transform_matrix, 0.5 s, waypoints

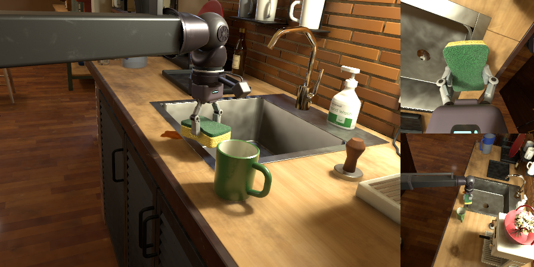R 503 925 55, 7 -4 -100, -42 -91 0, 50. Camera 696 305 318, -29 87 -39, 94 35 8
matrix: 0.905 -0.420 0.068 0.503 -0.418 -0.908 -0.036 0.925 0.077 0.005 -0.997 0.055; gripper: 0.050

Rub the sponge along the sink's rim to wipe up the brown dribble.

matrix: 0.736 -0.674 0.056 0.448 -0.672 -0.738 -0.055 0.927 0.079 0.003 -0.997 0.055; gripper: 0.049
